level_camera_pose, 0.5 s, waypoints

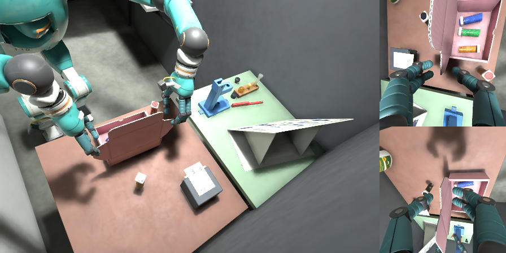R -137 551 266, 34 94 -7, -46 23 86, 37, tips 0 -27 145, 12 26 146, -12 27 146. L 69 552 394, -9 93 -35, -58 24 78, 36, tips 0 27 146, 12 -27 147, -12 -26 147. Base. Camera 727, 19 82 54, 97 -23 0
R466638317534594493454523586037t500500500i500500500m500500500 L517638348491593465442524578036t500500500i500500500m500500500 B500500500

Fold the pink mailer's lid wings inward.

R468645317534594493455523586020t500510500i500491500m500492500 L517644346491593465442524578017t500490500i500509500m500511500
